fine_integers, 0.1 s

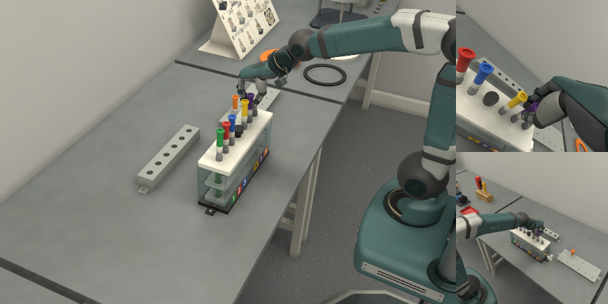R 529 -22 210, 8 -3 -100, 100 -4 8, 7, tips 16 35 124, 24 55 125, 5 59 126. Base. Camera 24 1015 938, 38 -69 -62, -87 -49 2
52899,-2223,21018,22079,21198,525,685,1578,3512,12408,2382,5537,12524,550,5858,12553,0,0,0

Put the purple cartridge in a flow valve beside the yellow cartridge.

52899,-2214,21511,22094,21202,519,1285,1579,3112,12408,2382,5937,12524,550,6258,12553,9,1,-5
